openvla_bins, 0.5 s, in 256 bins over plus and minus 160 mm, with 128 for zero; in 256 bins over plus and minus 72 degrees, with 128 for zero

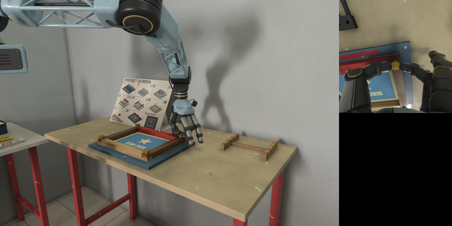R 55 104 1140, 2 97 24, 63 18 -76, 17, tips 0 -21 158, 30 95 177, 0 19 159, -30 95 176. Camera 433, -2 -97 -25

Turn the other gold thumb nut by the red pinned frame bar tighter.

128 129 128 129 170 138 3 128 128 128 128 128 128 128 128 128 128 128 128
